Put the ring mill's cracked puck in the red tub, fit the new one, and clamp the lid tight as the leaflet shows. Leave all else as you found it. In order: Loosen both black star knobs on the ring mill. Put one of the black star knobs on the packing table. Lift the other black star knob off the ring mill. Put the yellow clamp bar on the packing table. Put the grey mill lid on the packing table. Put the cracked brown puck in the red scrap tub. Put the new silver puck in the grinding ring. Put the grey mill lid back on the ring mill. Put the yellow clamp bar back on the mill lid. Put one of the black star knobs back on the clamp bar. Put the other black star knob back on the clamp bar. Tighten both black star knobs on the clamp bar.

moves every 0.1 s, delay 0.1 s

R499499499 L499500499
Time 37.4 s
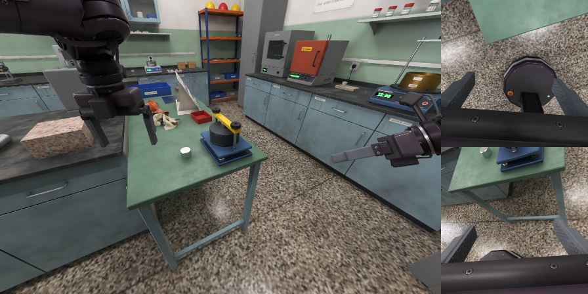C535 R578561331436565541574537557110e628545231 L442551331500600500600500509110e422489257 E495535

R499498499 L499498499
R499495499e500496501 L499495499e501496502
R499490498e500490501 L499490498e500491501
R499485498e500486501 L499486498e500486501
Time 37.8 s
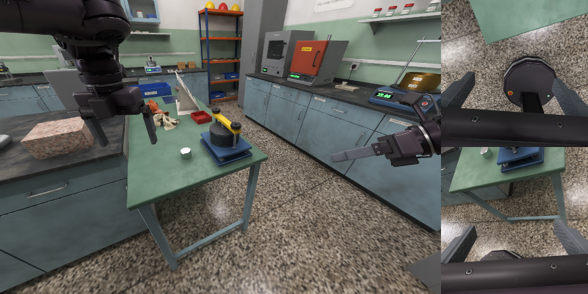C535 R578561331436565541573537557110e628545231 L442550331500600500600500509110e422489257 E495535

R499482498e500482502 L499482499e500483502
R499478499e500480502 L499479499e502480502
R499475499e501480504 L499476499e505479501
R499474499e501481505 L499474499e506479501
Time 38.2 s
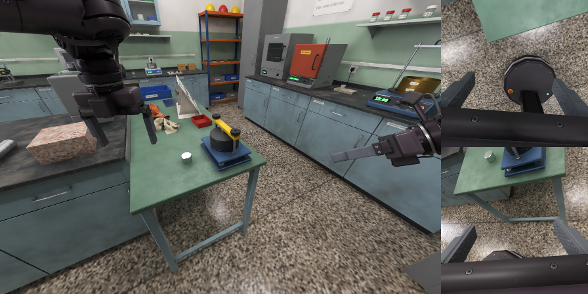C535 R578561331436565541574537557110e628546231 L442550331500600500600500509110e422490257 E495535

R499476499e501480504 L499476499e504479501
R499478499e500479502 L499479499e502480502
R499479499e500480502 L499480498e501480502
R499478499e500480502 L499479498e501480502
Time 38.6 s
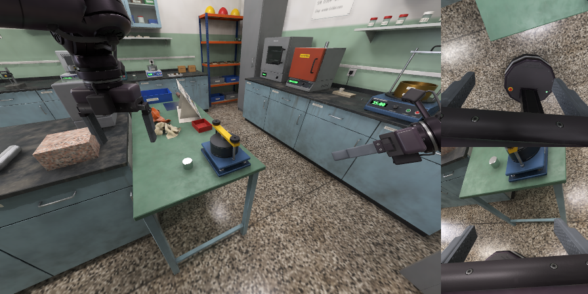C535 R578559331436565541573537557110e628546232 L441549331500600500600500509110e423489257 E495535

R499480499e500480501 L499480499e500480502
R499479498e500480501 L499479499e501480502
R499479498e500480501 L499480499e500480502
R499479499e500479502 L499479499e501480502
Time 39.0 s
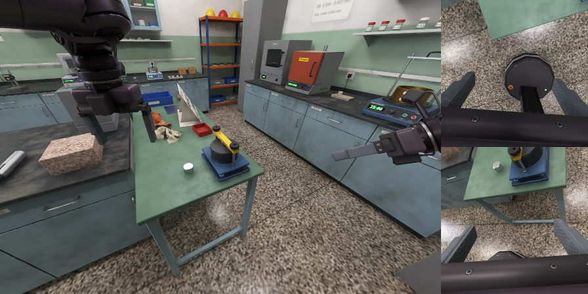C535 R578559331436565541573537557110e628546231 L441549331500600500600500509110e423489257 E495535

R499478499e500480503 L499479498e502480502
R499479499e500480502 L499479498e501480502
R499478498e500479502 L499479499e501480502
R499478498e500480502 L499479499e502480502
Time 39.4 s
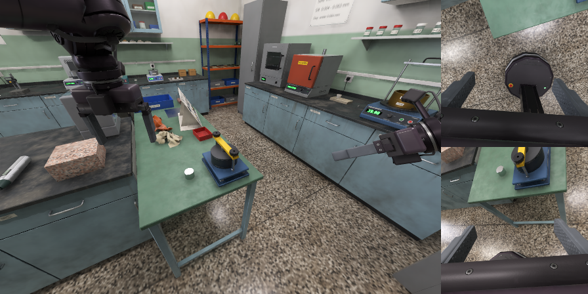C535 R578560331436565541573537557110e628546231 L442549331500600500600500509110e423489257 E495535

R499480499e500480502 L499480498e501480502
R499480499e500480502 L499480498e500480502
R499478498e500480502 L499479499e502480502
R499478498e500480502 L499479499e502480502
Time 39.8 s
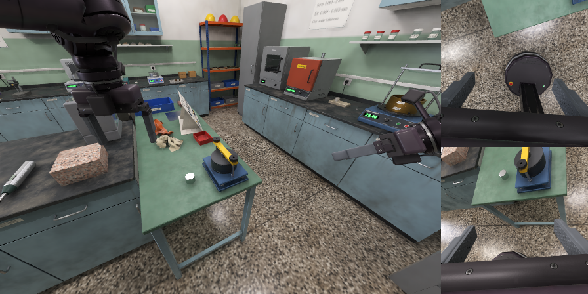C535 R578560331436565541573537557110e628546231 L442549331500600500600500509110e423489257 E495535

R499479499e500480502 L499479498e501480502
R499479499e500480502 L499480498e501480502
R499479498e500480502 L499480499e501480502
R499478498e500480502 L499479499e502480502
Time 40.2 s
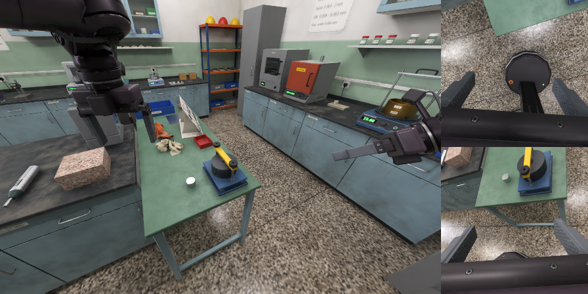C535 R578560331436565541574537557110e628546231 L442549331500600500600500509110e423489257 E495535

R498479499e500480502 L499479498e501480502
R498483499e500480500 L499482498e498481502
R499487498e500481498 L499487499e495484503
R499491498e500488500 L498493499e497490503
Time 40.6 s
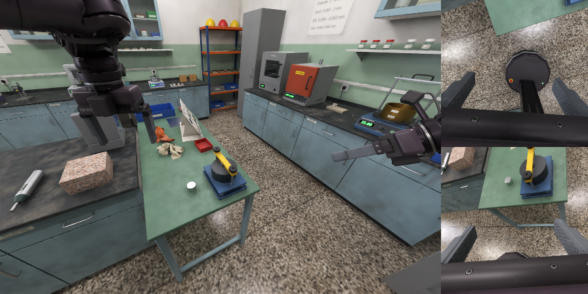C535 R578561331436565541574537557110e628546231 L442550331500600500600500509110e423489257 E495535

hold
L499498498
hold
hold
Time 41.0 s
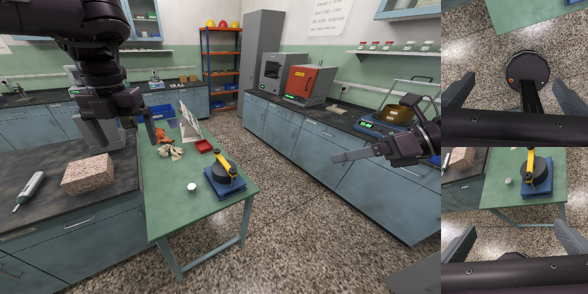C535 R578561331436565541574537557110e628545230 L442551331500600500600500509110e422489257 E495535

hold
hold
B500498501
B501495504
B502491507
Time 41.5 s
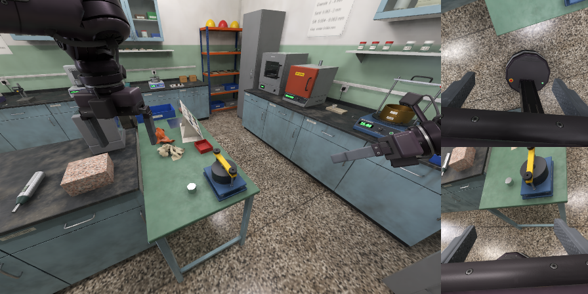C535 R578561331436565541574537557110e628545230 L442551331500600500600500509110e422489257 E495535

B503487509
B504483511
B505479514
B506475517
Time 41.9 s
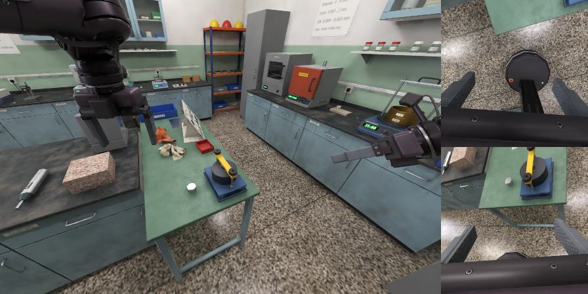C535 R578561331436565541574537557110e629545231 L442551331500600500600500509110e422489257 E495535

B507472519
B508469522
B509465524
B509462526
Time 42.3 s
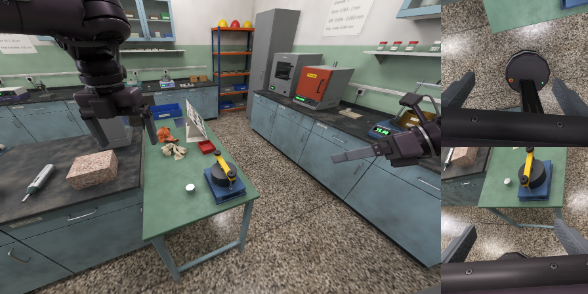C535 R578561331436565541574537557110e628545231 L442551331500600500600500509110e422489257 E495535

B510459528
B511456531
B512453532
B512451534
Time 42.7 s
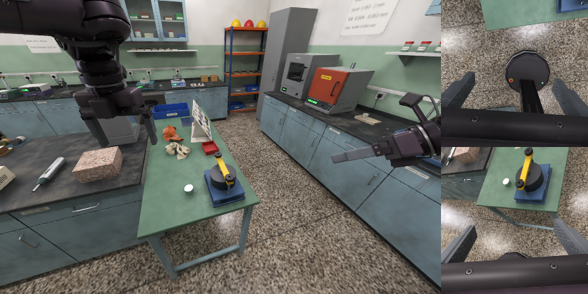C535 R578561331436565541574537557110e628545231 L442551331500600500600500509110e422489257 E495535

B513449535
L499500499 B514447537
B514445538
B514444539
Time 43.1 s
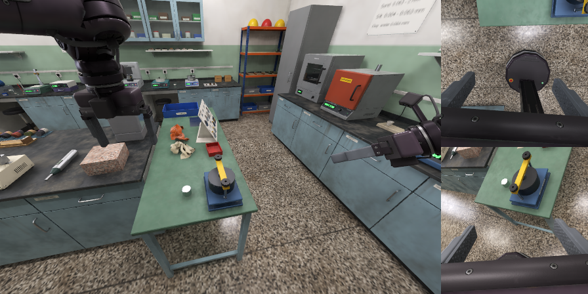C535 R578561331436565541574537557110e628545231 L442551331500600500600500509110e422489258 E495535

B515443540
B516441541
B516440541
B516440542
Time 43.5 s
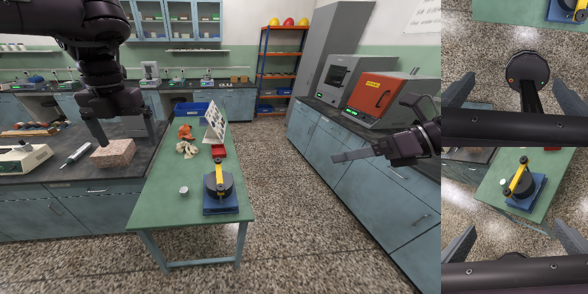C535 R578561331436565541574537557110e628545231 L442551331500600500600500509110e422489258 E495535

B516440542
B516439542
B515439542
B515440542
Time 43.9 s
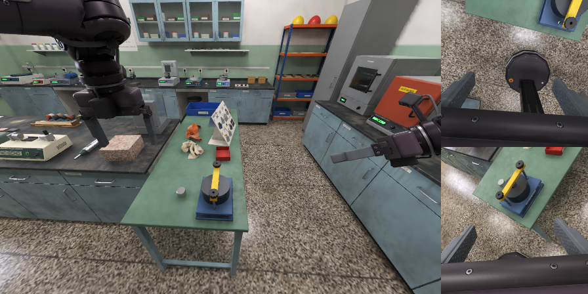C535 R578561331436565541573537557110e628545231 L442551331500600500600500509110e422489257 E495535

B516441541
B516442540
B515443539
B514444539
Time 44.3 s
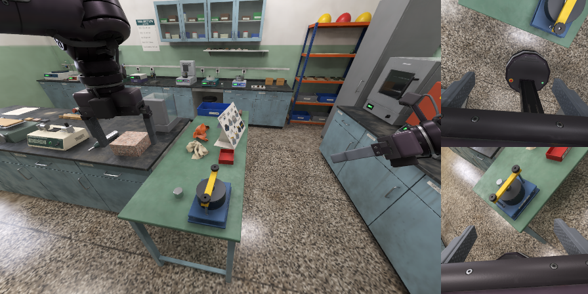C535 R578561331436565541573537557110e628545231 L441551331500600500600500509110e421489258 E495535

B514446538
B513448536
B512450534
B512452533
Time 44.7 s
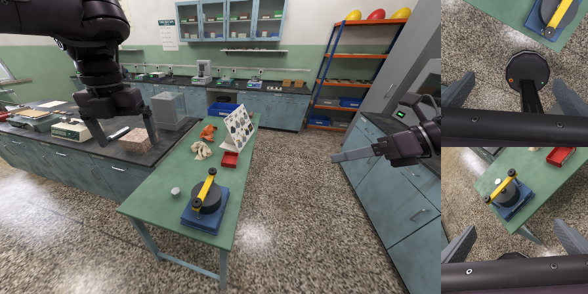C535 R578561331436565541573537557110e628545230 L441551331500600500600500509110e421489257 E495535

B512455531
B511458530
B510461528
B509463525
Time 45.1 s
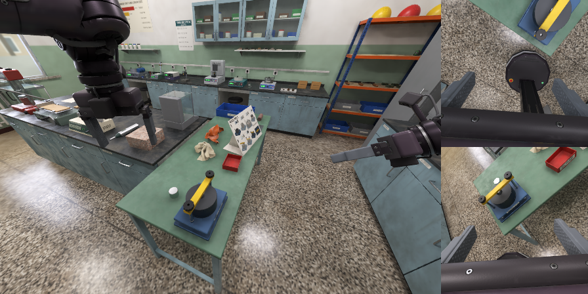C535 R577561331436565541573537557110e628545230 L441551331500600500600500509110e421489257 E495535

B508466523
B507470521
B506474518
B505477515
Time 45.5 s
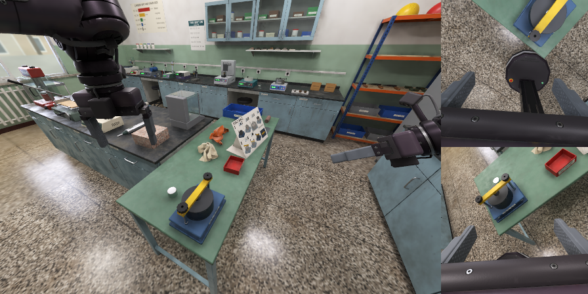C535 R577561331436565541573537557110e628545230 L441551331500600500600500509110e421489257 E495535

B504481513
B504485511
B503489508
B502493505
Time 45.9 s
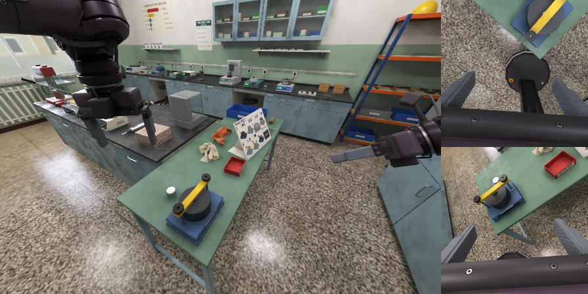C535 R577561331436565541573537557110e628545230 L441551331500600500600500509110e421489257 E495535

B501496502
B501497504
B502494510
B504488519
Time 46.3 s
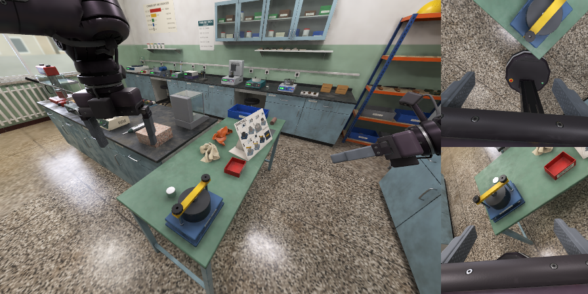C535 R578561331436565541573537557110e628545230 L441551331500600500600500509110e421489257 E495535

B506481529
B508475538
B511470545
B513466552
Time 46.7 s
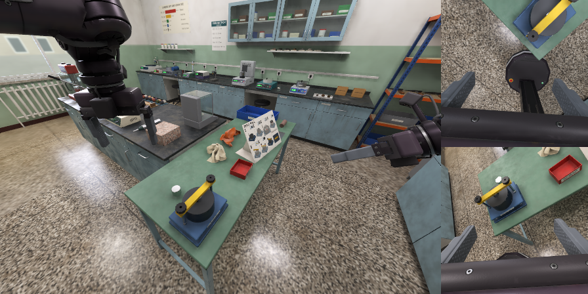C535 R578561331436565541574537557110e629545231 L442551331500600500600500509110e423489258 E495535

B514462560
B516458566
B518455570
B519453574
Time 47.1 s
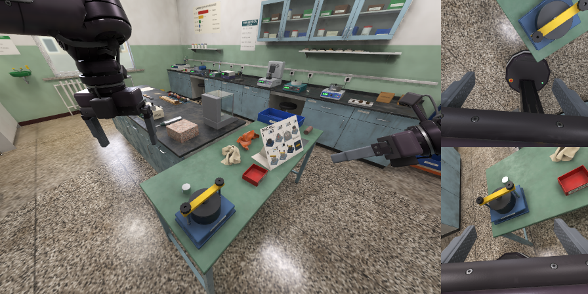C535 R578561331436565541574537557110e628545231 L442551331500600500600500509110e422489258 E495535

B519451577
B520450579
B520449580
B520450579
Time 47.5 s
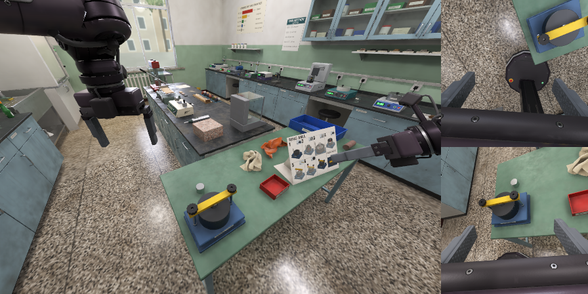C535 R578561331436565541573537557110e628545231 L442551331500600500600500509110e422489258 E495535

B520450578
B519452576
B518454572
B517457567
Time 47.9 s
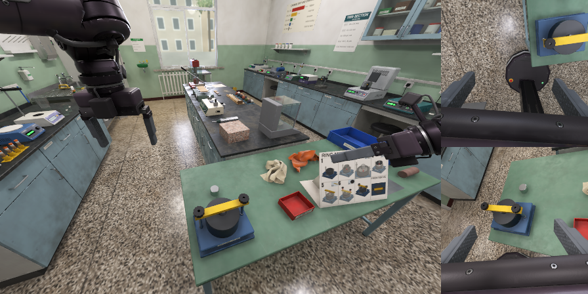C535 R578561331436565541573537557110e628545231 L441551331500600500600500509110e421489257 E495535

B515460562
B513465556
B512469549
B510473541
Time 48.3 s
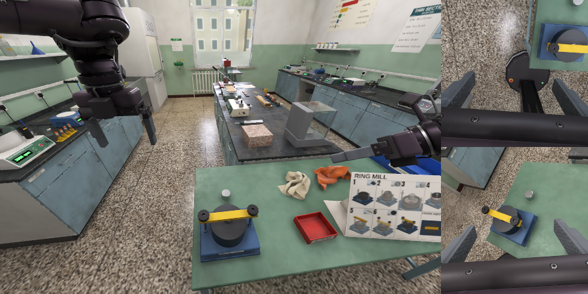C535 R577561331436565541573537557110e627545230 L441551331500600500600500509110e421489257 E495535

B507479533
B505485524
B503490515
hold
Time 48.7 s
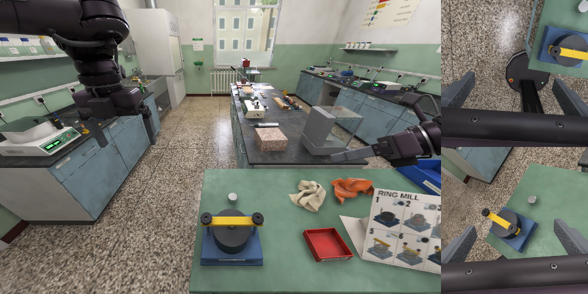C535 R577561331436565541573537557110e627545230 L441551331500600500600500509110e421489256 E495535

hold
hold
hold
hold
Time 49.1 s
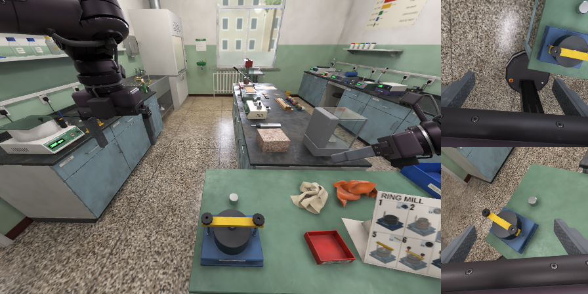C535 R578561331436565541574537557110e628545230 L441551331500600500600500509110e421489257 E495535

hold
hold
hold
hold
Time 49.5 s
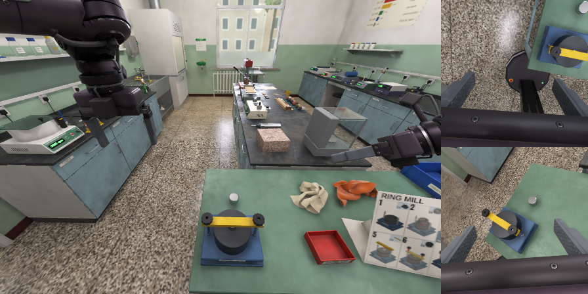C535 R578561331436565541573537557110e628545230 L442551331500600500600500509110e422489257 E495535

E499502
E488519
E470547
E453574
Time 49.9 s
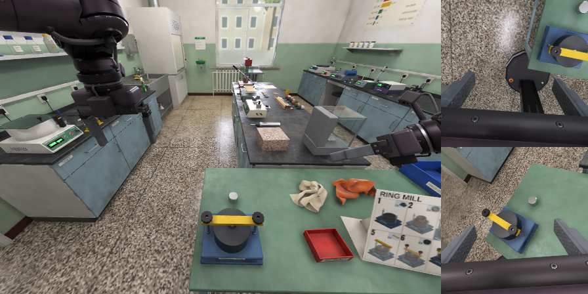C536 R577561332435565540573537558110e628544232 L440550330500600500599500510110e421488256 E494536

E446585
E453574
E470546
hold
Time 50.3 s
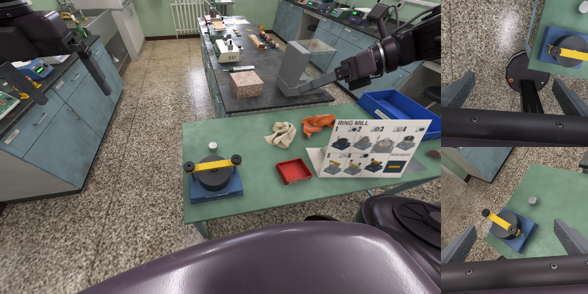C555 R554556350428565526559537572110e625539262 L421545320500600500595500530110e418483244 E482554

hold
hold
hold
hold
hold
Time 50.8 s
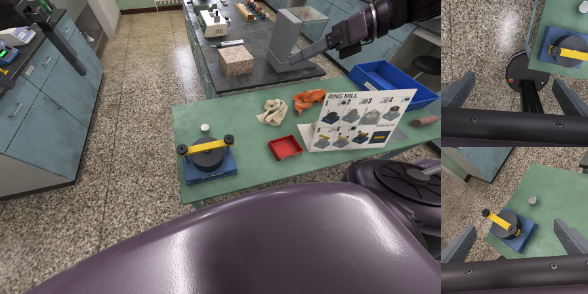C559 R548554353427565522556537575110e624538270 L417544317500600500594500535110e418482241 E480559

R491507497490506501460 L503507499500516500460e502499500
R482515496480513502460 L507514501500533500460e501499498
R474523495471519503460 L510519502500542500460e499500499
R469527494465524502460 L511521502500547500460e495503501
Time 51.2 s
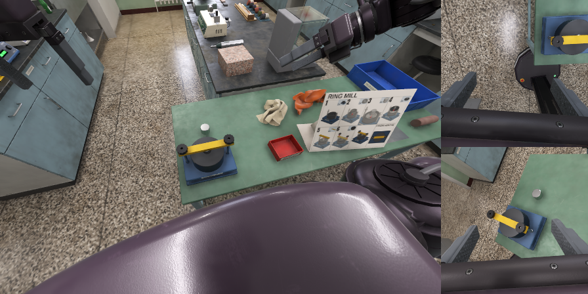C559 R543559353428567518563552557096e623539274 L419548318500600500600500503099e418482240 E480559

R466529493463527501471 L511521501500549499469e489507506
R467529493463528500500 L510521501500549499500e485510509
R468529493463530498500 L510521501501549500500e488509509
R470529492464531496500 L511520501501549500500e490508510
